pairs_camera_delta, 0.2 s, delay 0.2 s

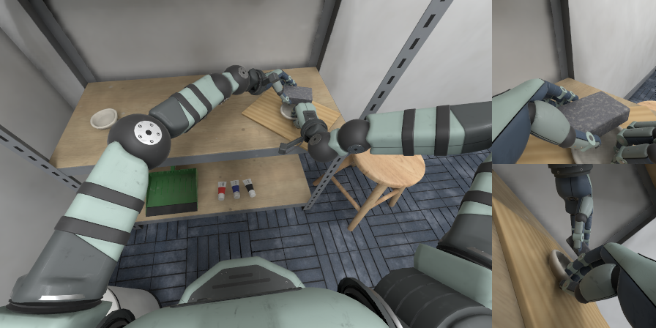R 153 -140 641, -4 -3 100, -5 -100 -3, 2, tips 13 33 104, 19 48 105, 4 48 105, -10 52 102. L 137 -220 640, 74 45 51, -26 88 -39, 56, tips 13 -5 106, 17 -76 108, 3 -72 105, -11 -73 102. Camera 480, 0 -56 -83

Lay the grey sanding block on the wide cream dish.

R: position x=+0 y=+2 z=+2 rotation rx=-0.4 ry=+0.0 rz=-0.1 grip=-2 thumb thumb_x=+2 thumb_y=+21 thumb_z=-10 index index_x=-2 index_y=-14 index_z=-6 middle middle_x=+0 middle_y=-7 middle_z=-4 ring ring_x=+0 ring_y=-3 ring_z=-1 | L: position x=-2 y=+16 z=+13 rotation rx=+0.0 ry=+0.0 rz=-0.1 grip=-15 thumb thumb_x=+0 thumb_y=-18 thumb_z=+0 index index_x=+0 index_y=+5 index_z=+1 middle middle_x=+0 middle_y=+14 middle_z=-3 ring ring_x=+0 ring_y=+0 ring_z=+0
